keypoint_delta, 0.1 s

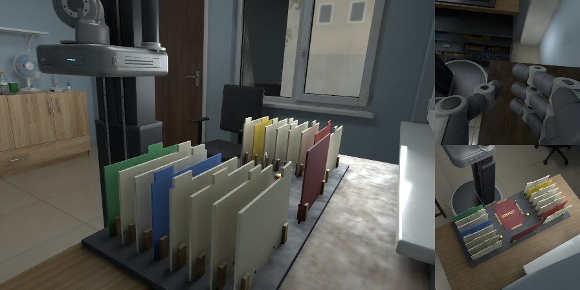R -825 100 730, 64 64 -43, -53 -4 -85, 11, tips 0 -19 176, 30 16 178, 0 16 178, -30 16 178. Base. Camera 342, 1 27 96, 100 -4 0

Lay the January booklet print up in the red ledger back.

R501499502497501495502501502t500501499i500500500m500500500r500500500 B507500500
